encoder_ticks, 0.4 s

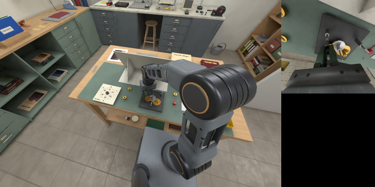R joints -35 16 113 0 51 7, 389 233 98, 0 -1 -100, 47 -88 1, 11. Torso joints 474. Camera 9 184 630, 55 14 -83, 25 -97 0
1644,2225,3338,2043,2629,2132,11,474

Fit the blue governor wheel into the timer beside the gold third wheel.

1646,2237,3346,2043,2609,2131,0,474
